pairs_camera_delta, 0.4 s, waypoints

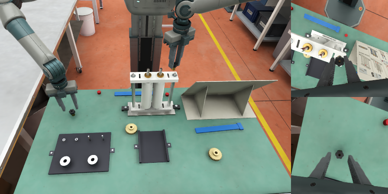R -397 54 976, -4 67 74, 97 -16 19, 53. L 134 -154 860, -4 67 74, 83 -39 39, 28. Base. Camera 1602, 4 -67 -74

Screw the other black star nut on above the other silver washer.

R: position x=+1 y=+9 z=+10 | L: position x=+6 y=+7 z=-4 grip=-27 | base forward=+0 left=+0 turn_left=+0.0
